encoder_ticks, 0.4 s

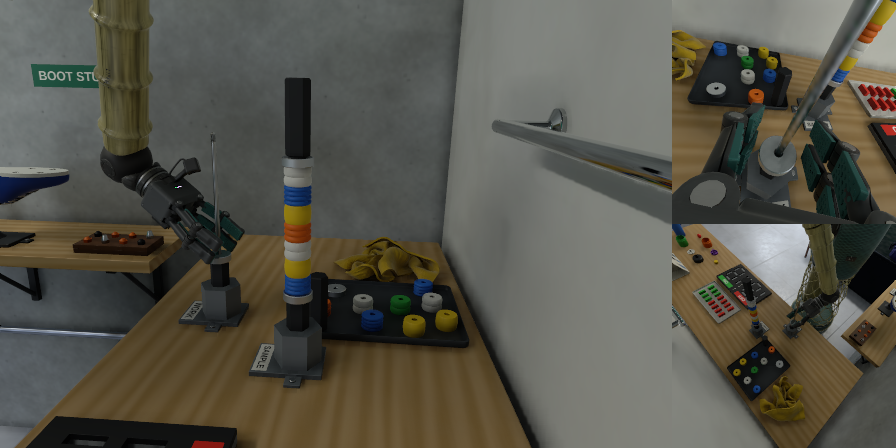R joints 133 20 22 133 66 80 161, 621 -314 143, 43 -71 -56, -85 -52 0, 55. Torso joints 585. Base. Camera 302 -1048 404, 59 76 -28, 79 -61 2
3566,2271,2297,3560,2804,2961,3884,55,585,0,0,2048

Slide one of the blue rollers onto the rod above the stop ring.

3568,2264,2307,3561,2816,2964,3885,55,585,0,0,2048
